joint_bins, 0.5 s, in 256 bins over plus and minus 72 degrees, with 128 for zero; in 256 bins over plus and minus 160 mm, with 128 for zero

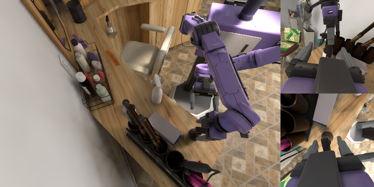R joints 126 -12 28 45 3 -105 143, 622 -76 182, 4 -25 -97, -99 -16 0, 65. L joints 127 -17 56 103 3 123 -87, 515 -76 184, 98 17 0, 17 -98 0, 94. Torso joints 740. Camera 833 -239 812, -42 -20 -89, -34 94 -5

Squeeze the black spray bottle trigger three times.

128 128 128 128 128 128 129 69 128 128 128 128 128 128 128 255 128
